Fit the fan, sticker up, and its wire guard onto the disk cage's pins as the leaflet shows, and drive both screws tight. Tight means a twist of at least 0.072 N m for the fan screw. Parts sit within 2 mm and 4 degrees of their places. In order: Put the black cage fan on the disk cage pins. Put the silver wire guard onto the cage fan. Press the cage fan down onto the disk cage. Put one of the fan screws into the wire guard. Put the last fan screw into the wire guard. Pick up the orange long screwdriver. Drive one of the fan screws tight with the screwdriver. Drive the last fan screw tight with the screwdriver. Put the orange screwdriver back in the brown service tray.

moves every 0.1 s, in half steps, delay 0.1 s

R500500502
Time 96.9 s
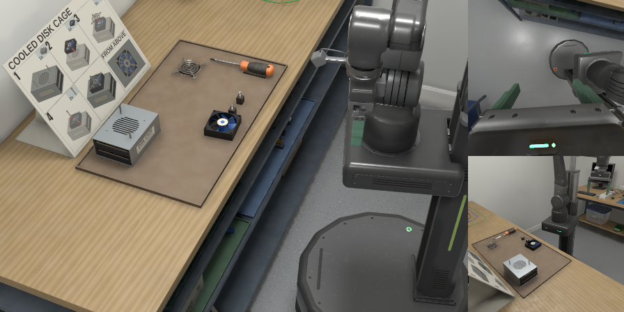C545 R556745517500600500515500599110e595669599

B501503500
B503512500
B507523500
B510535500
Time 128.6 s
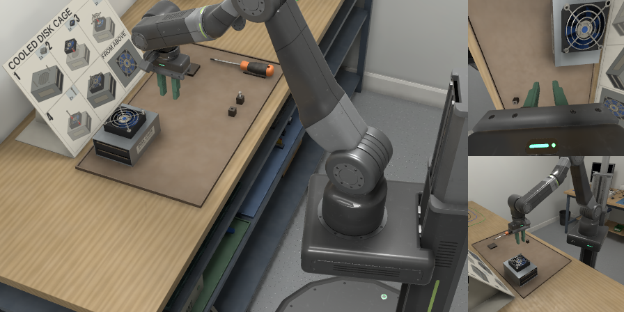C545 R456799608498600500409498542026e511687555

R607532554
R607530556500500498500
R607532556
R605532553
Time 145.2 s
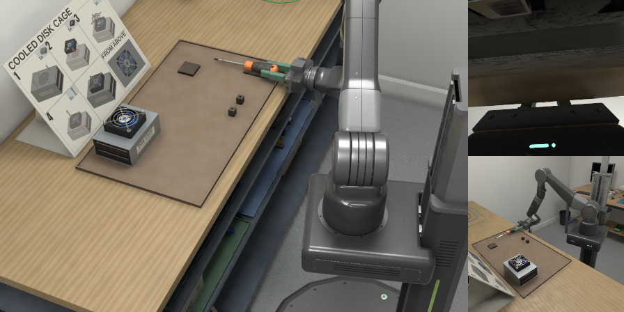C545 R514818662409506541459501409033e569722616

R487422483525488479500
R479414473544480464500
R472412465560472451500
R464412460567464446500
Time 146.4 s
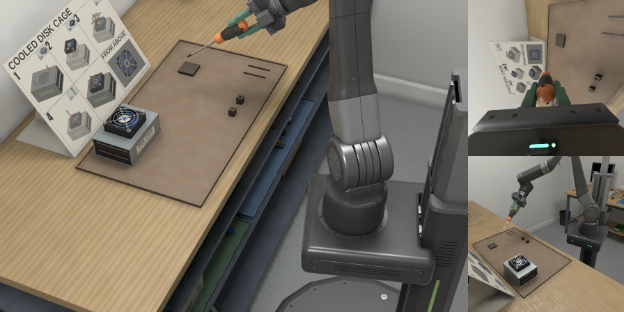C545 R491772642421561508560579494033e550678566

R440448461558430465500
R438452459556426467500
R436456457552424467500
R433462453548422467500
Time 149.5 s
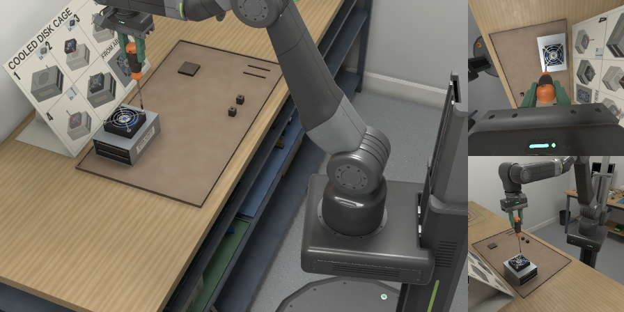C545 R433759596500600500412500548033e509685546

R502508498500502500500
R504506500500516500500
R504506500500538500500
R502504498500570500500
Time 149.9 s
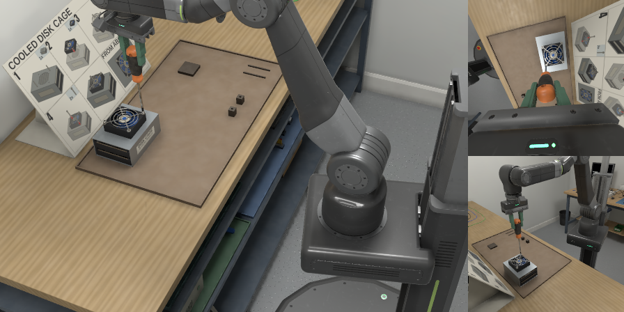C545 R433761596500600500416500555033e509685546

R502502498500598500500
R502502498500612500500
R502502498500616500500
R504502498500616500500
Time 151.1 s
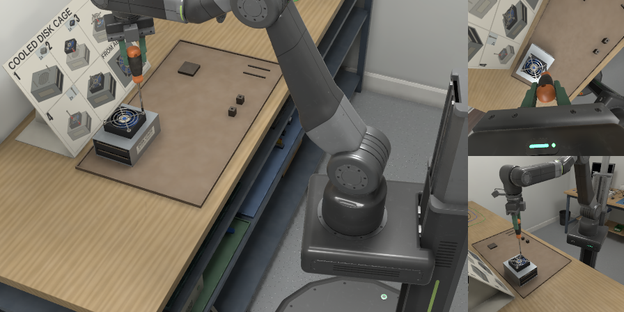C545 R433761596500600500600500503033e509685546

R502502498500616500500
R502502498500616500500
R502502498500612500500
R502502498500586500500
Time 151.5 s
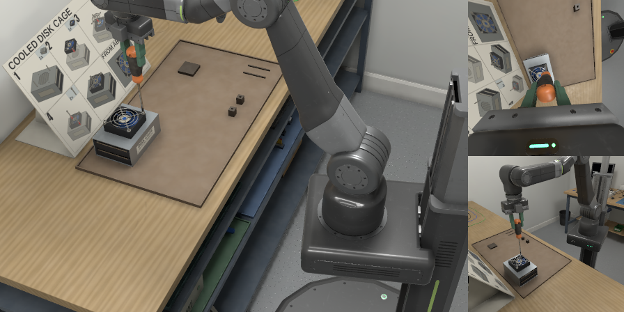C545 R433761596500600500576500435033e509685546

R502502498500556500500
R502502498500528500500
hold
hold
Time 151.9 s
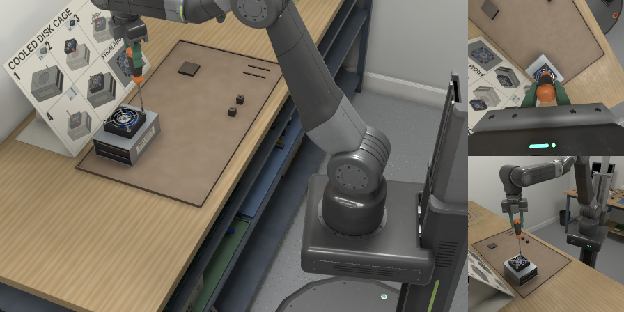C545 R433761596500600500548500412033e509685546

R502498498
R502492498500496500500
R502488498500482500500
R504488498500462500500
R504494498500428500500
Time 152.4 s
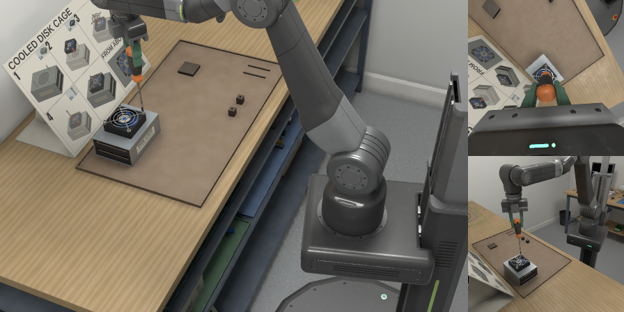C545 R433760596500600500556500417033e509685545

R502496498500398500500
R502498498500384500500
R504498500500380500500
R504498500500380500500
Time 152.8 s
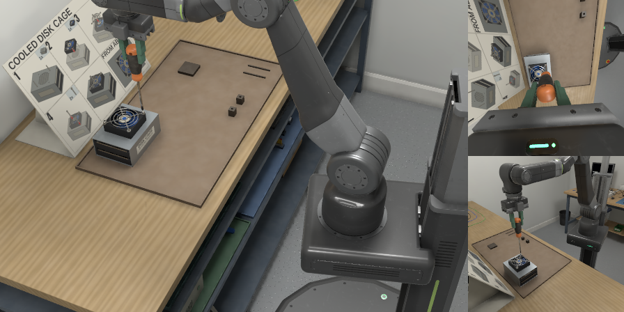C545 R433760596500600500597500477033e509685545

R504498500500380500500
R502498498500380500500
R502498500500380500500
R502498500500378500500
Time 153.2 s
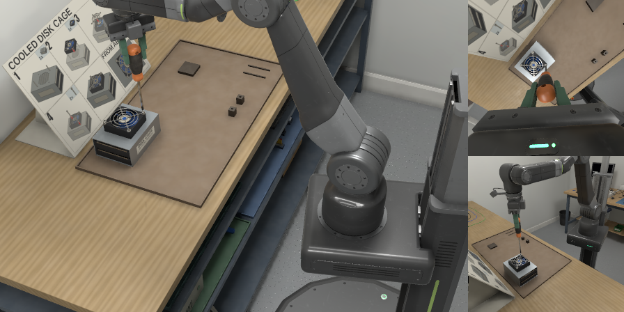C545 R433760596500600500586500552033e509685545

R502498500500378500500
R502498498500380500500
R502498498502380500500
R502498500502380500500
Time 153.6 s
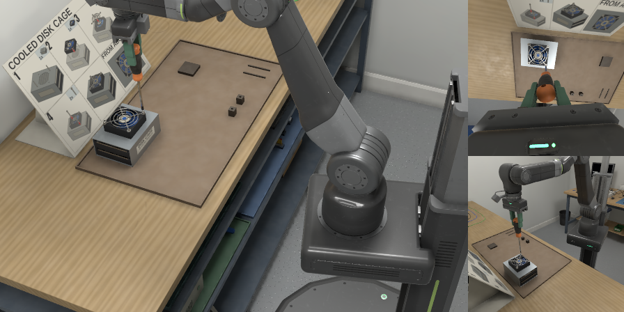C545 R433760596500600500502500600033e509685546

R500496500500380500500
R500498500500380500500
R500498498500380500500
R502498496500380500500
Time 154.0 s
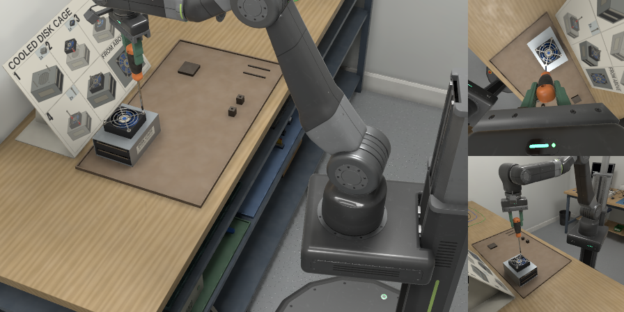C545 R433760596500600500424500565033e509685546

R502498498500380500500
R502498498500378500500
R502498498500384500500
R500498498500412502500
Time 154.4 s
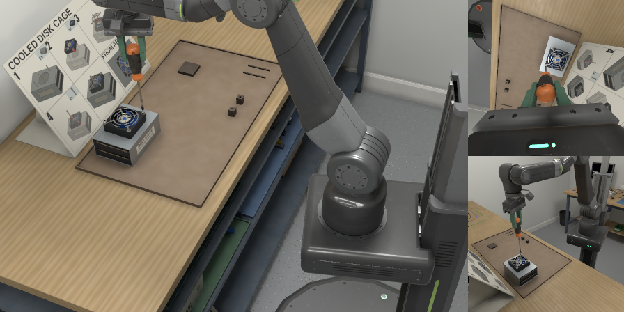C545 R433760596500600500400500492033e509685546

R502500498500444502500
R502504498500472500500
R502506498500494500500
R502508498500516500500
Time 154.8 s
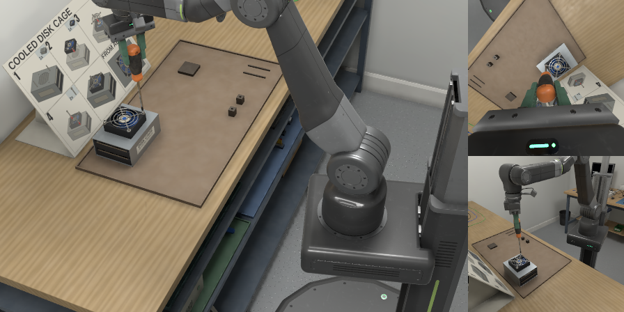C545 R432760596500600500415500448033e509685546

R504506500500538500500
R502504500500572500500
R502504500500604500500
R502504498500618500500
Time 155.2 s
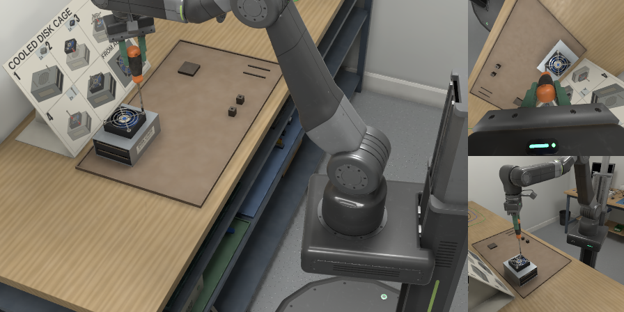C545 R433761596500600500403500474033e509685546

R502504498500622500500
R502504498500622500500
R504504500500622500500
R504504500500622500500
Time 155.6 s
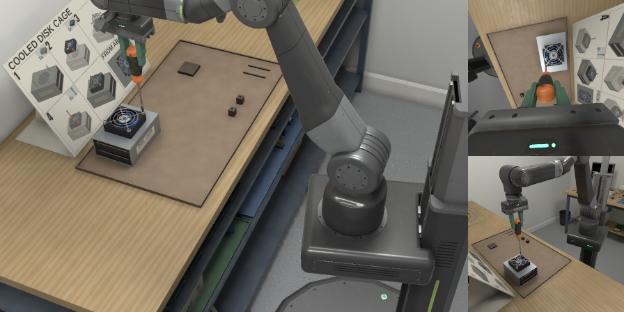C545 R433761596500600500418500558033e509685546

R504504498500622500500
R502504498500620500500
R502504498500620500500
R502504498500622500500
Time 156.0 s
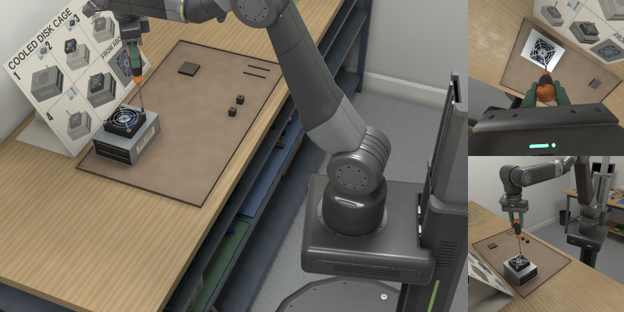C545 R433761596500600500504500600033e509685546

R502504498500622500500
R502504498500622500500
R502504498500622500500
R502504498500622500500
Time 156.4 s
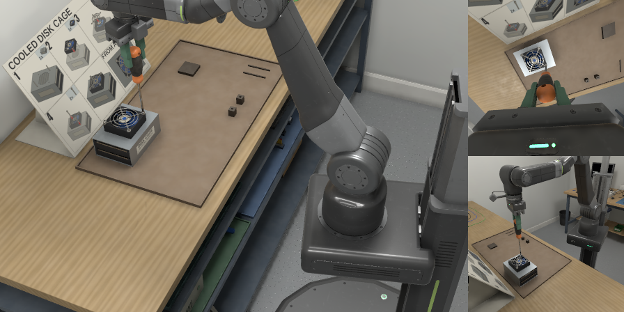C545 R433761596500600500580500560033e509685546

R502504498500622502500
R502504498500622502500
R502504498500622500500
R500504498500622500500
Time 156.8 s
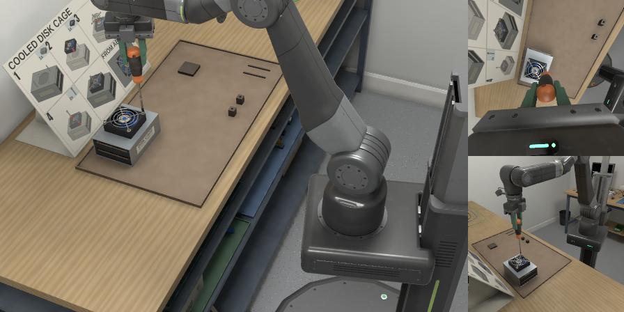C545 R433761596500600500597500475033e509685545

R502504498500616500500
R502504498500590502500
R502504500500558502500
R502504500498528500500
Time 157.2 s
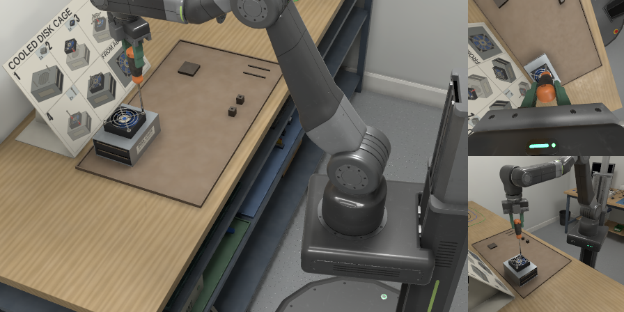C545 R433761596500600501559500419033e509685545

R502504500500510500500
R502504498
hold
R502502498
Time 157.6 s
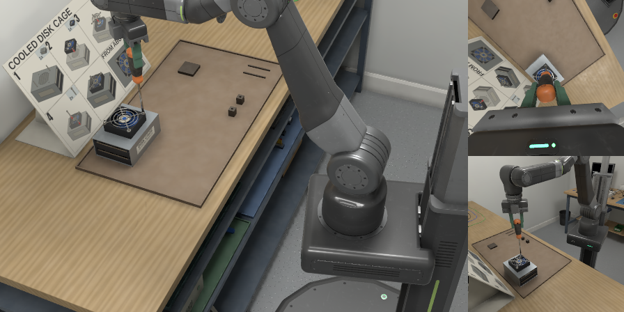C545 R433761596500600500549500413033e509685545

R502498500
R502492500500498500500
R502488500500484500500
R504488498500462500500
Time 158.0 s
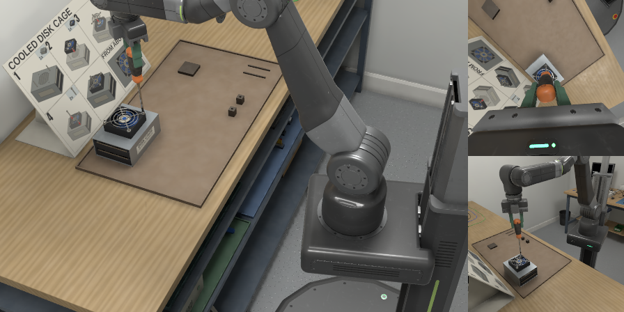C545 R433760596500600500553500415033e509685545

R504494498500426500500
R502496498500396500500
R502498498500384500500
R504498498500382500500
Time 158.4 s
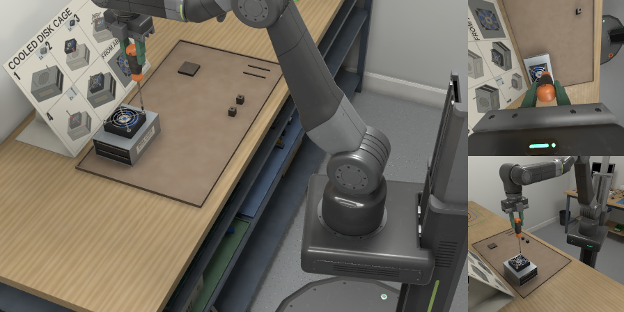C545 R433760596500600500590500457033e509685545

R504498500500380500500
R504498500500380500500
R502498500500380500500
R502498498500380500500
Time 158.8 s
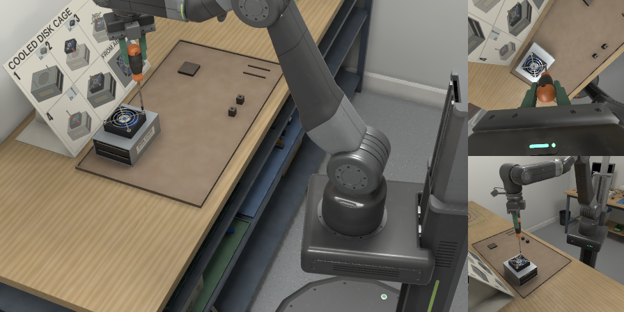C545 R433760596500600500591500542033e509685545

R502498500500380500500
R502498500500378500500
R502498500502378500500
R502498498502380500500
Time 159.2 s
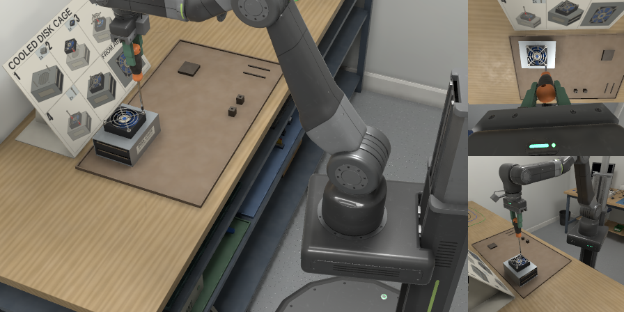C545 R433760596500600500513500599033e509685546

R502498498500380500500
R500498498500380500500
R500498500500380500500
R500498498502380500500
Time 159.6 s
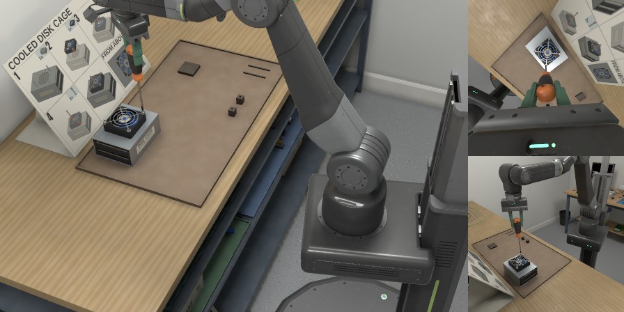C545 R433760596500600500440500580033e509685546

R502498498502380500500
R502498498500380500500
R502498498500380500500
R500498498500384500500
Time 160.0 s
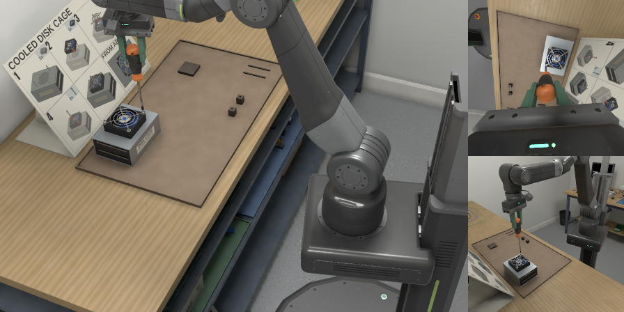C545 R433760596500600500400500492033e509685546

R502498498500410500500
R502500498500444500500
R502504498500472500500
R502506498500494500500
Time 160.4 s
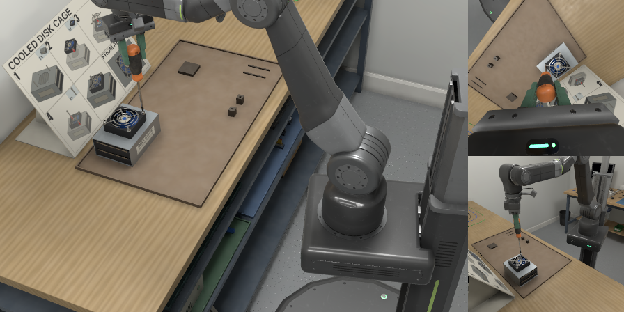C545 R432760596500600500415500448033e509685546

R502508500500516500500
R502506500500538502500
R502504500500572500500
R502504498500604500500
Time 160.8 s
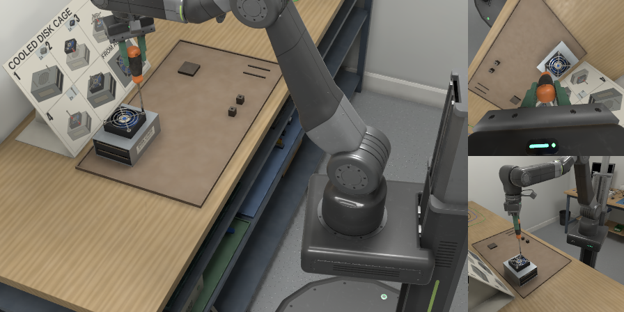C545 R433761596500600500406500465033e509685546

R502504498500618500500
R504504498500622500500
R504504500500622500500
R502504500500622500500
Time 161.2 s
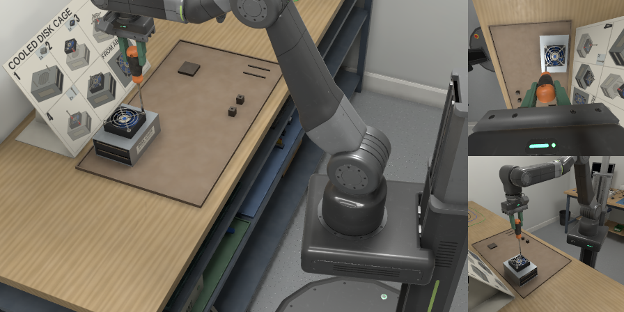C545 R433761596500600500418500557033e509685546

R502504498500622500500
R502504498500622500500
R504504498500622500500
R504504498500622500500
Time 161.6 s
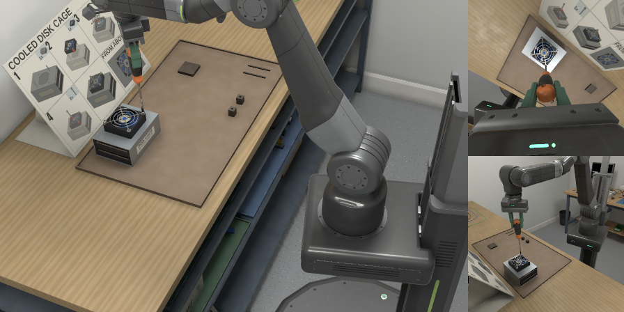C545 R433761596500600500482500598033e509685546

R502504498500622500500
R502504498500622500500
R502504498500622500500
R502504498500622500500
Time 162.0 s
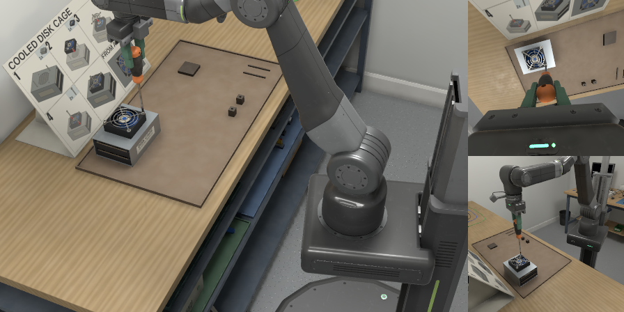C545 R433761596500600500565500576033e509685546

R502504498500622500500
R502504498500622500500
R502504498500622500500
R502504498500622500500
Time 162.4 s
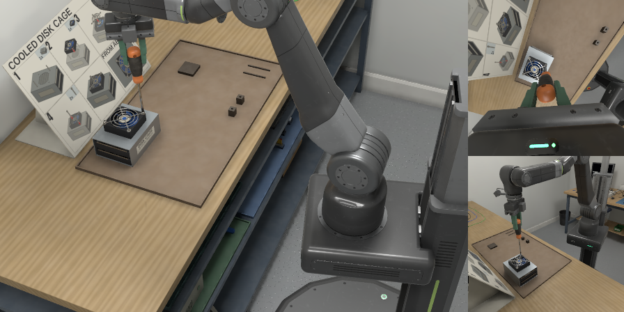C545 R433761596500600500600500497033e509685546

R500504498500622500500
R500504498500616500500
R502504498500590500500
R502504498500558500500
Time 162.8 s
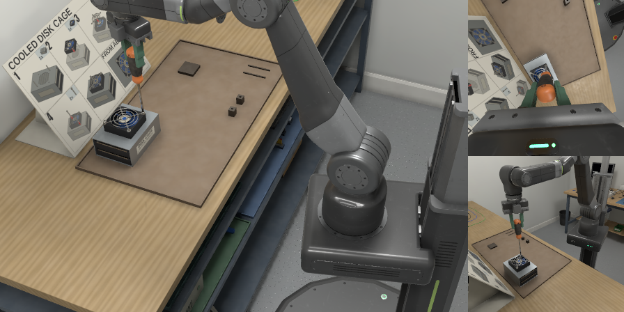C545 R433761596500600500559500419033e509685546

R502504498500528500500
R502504498500510500500
hold
hold
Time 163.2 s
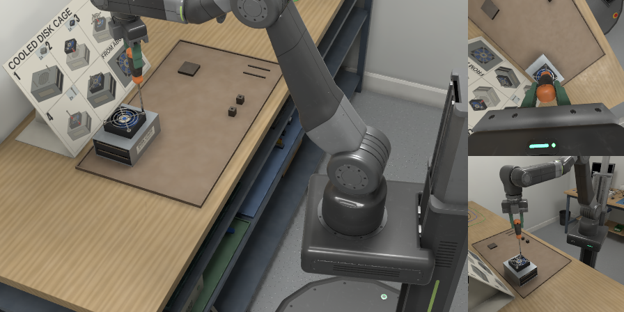C545 R433761596500600500548500412033e509685546

R502498498
R502492498500498500500
R502488498500482500500
R502488498500462500500
R504492500500428500500
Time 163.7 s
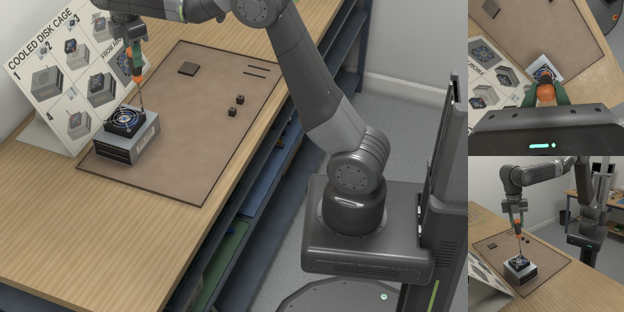C545 R433760596500600500553500415033e509685545

R504496500500398500500
R504498498500382500500
R502498498500380500500
R502498498500380500500
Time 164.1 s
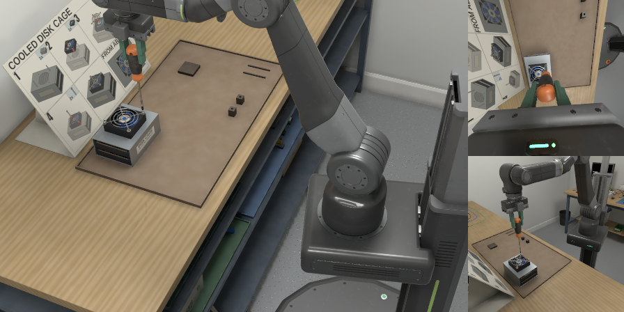C545 R433760596500600500594500467033e509685545

R504498500500380500500
R504498500500380500500
R502498500500380500500
R502498500500380500500
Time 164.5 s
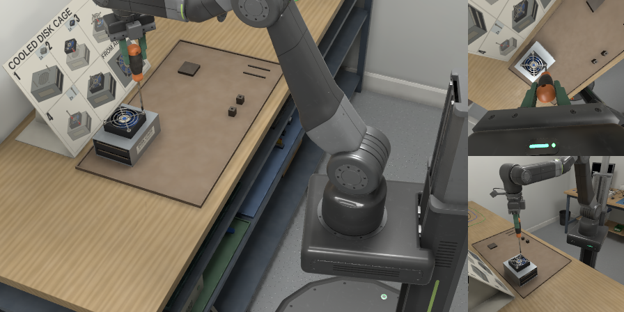C545 R433760596500600500579500561033e509685546

R502498500500380500500
R502498498502380500500
R502498498502380500500
R502498498500378500500
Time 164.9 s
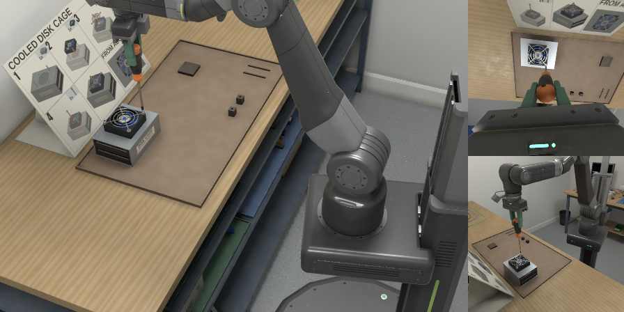C545 R433760596500600500502500600033e509685545

R500498500500378500500
R500498500500380500500
R502498498502380500500
R502498498500380500500
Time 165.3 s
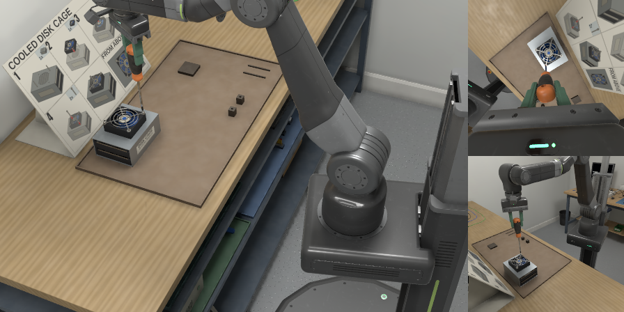C545 R433760596500600500424500565033e509685546

R502498498500380500500
R500498498500380500500
R500498498500384500500
R502498498500412500500
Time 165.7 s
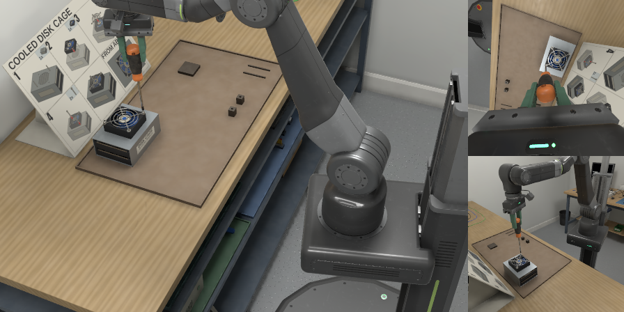C545 R433760596500600500400500492033e509685546

R502500498500444502500
R502504498500472502500
R502508498500494500500
R502508500500516500500
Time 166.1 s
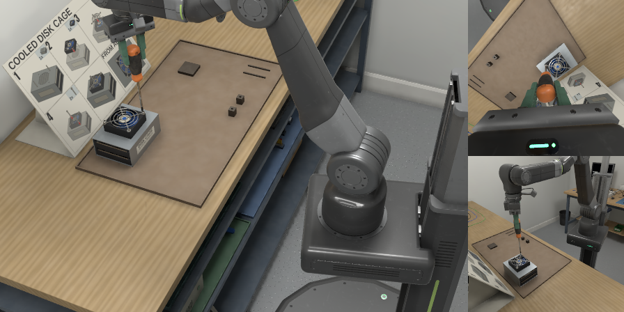C545 R433761596500600500415500448033e509685546

R502506500500538500500
R502504498500572500500
R502504498500604500500
R502504498500618500500
